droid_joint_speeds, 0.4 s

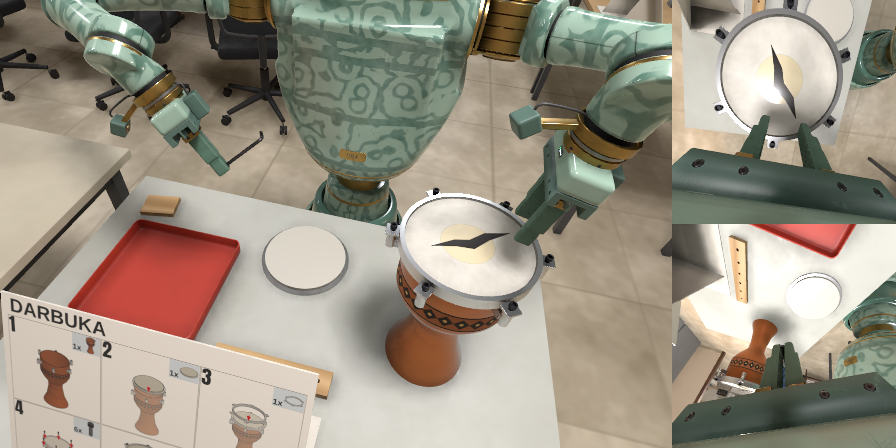R joints 103 67 -93 123 133 -71 -53, 414 -175 296, 2 59 -81, -84 -43 -33, 5. L joints 116 60 -92 104 147 -114 -11, 469 283 358, -1 -18 -98, -100 8 -1, 40. Torso joints 295. Base. Camera 894 113 732, -68 -13 -72, -24 97 5

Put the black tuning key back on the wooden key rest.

[0.09, 0.19, -0.27, 0.20, -0.25, -0.07, 1.51, 1.00, -0.06, 0.10, -0.01, -0.18, -0.07, -0.09, -0.08, 0.63, 0.004, 0.000, 0.000, 0.000]
